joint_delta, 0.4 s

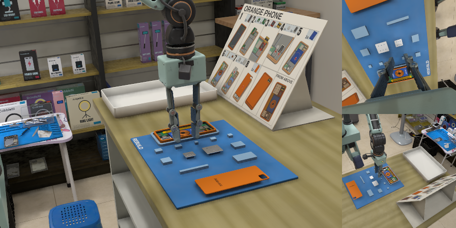R joints -41 36 -40 103 29 51 81, 511 94 53, 1 0 -100, -100 5 -1, 35. Torso joints 335. Camera 150 -782 467, 33 87 -36, 93 -37 -7

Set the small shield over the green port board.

R538482498543497474446500
